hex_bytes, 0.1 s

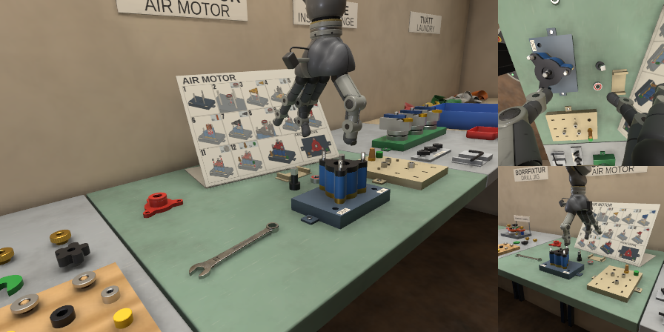R 150 115 615, -1 100 -2, -51 1 86, 101, tips 0 -65 176, 30 125 157, 0 59 178, -30 121 160. Base. Camera 250, -2 28 96, 100 7 0

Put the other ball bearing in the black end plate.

7EA84081A8038028AD6FE80081B8008008008008007B97FF800800800800800800
